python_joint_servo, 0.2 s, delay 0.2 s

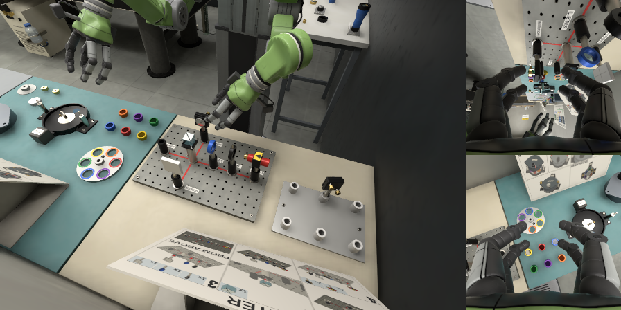R joints -7 -30 93 70 125 120 -115, 558 -197 241, 59 -16 -79, -26 -97 0, 50, tips 18 -33 147, 18 33 147, -18 33 147, -18 -33 147. L joints 16 -19 66 80 151 165 -55, 465 143 154, 16 -62 -77, 98 21 3, 56, tips 18 36 146, 18 -36 146, -18 -36 146, -18 36 146. Torso joints 719. Base. Camera 889 378 586, -56 -24 -79, -41 91 1
right.servo_j([-0.122, -0.519, 1.622, 1.230, 2.189, 2.102, -2.011])
right.gripper.move(0.050)
right.move_thumb(0.018, -0.033, 0.147)
right.move_index(0.018, 0.033, 0.147)
right.move_middle(-0.018, 0.033, 0.147)
right.move_ring(-0.018, -0.033, 0.147)
left.servo_j([0.286, -0.338, 1.149, 1.394, 2.635, 2.882, -0.955])
left.gripper.move(0.056)
left.move_thumb(0.018, 0.036, 0.146)
left.move_index(0.018, -0.036, 0.146)
left.move_middle(-0.018, -0.036, 0.146)
left.move_ring(-0.018, 0.036, 0.146)
torso.move(0.719)
base.move(0.000, 0.000, 0.000)

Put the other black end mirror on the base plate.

right.servo_j([-0.122, -0.517, 1.621, 1.229, 2.189, 2.101, -2.010])
right.gripper.move(0.051)
right.move_thumb(0.018, -0.034, 0.146)
right.move_middle(-0.018, 0.034, 0.147)
left.servo_j([0.507, -0.257, 1.004, 1.595, 2.666, 2.793, -0.608])
left.gripper.move(0.060)
left.move_thumb(0.018, 0.038, 0.147)
left.move_index(0.018, -0.037, 0.146)
left.move_middle(-0.018, -0.038, 0.147)
left.move_ring(-0.018, 0.038, 0.146)
